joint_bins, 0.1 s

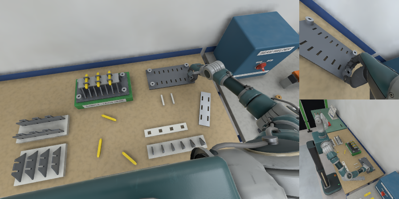R joints 22 51 -40 76 46 -36 19, 557 -354 31, -2 3 -100, 100 1 -2, 19, tips 15 28 124, 24 62 126, 6 62 125, -10 43 56, -22 42 51. Torso joints 892. Base. Head -10 64. Camera 115 -17 742, 43 -7 -90, -17 -98 0

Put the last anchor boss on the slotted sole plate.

128 128 128 127 128 128 128 10 128 128 128 128 128 128 128 128 128 128 128 128 128 128 128 128 128 128 128 128 128
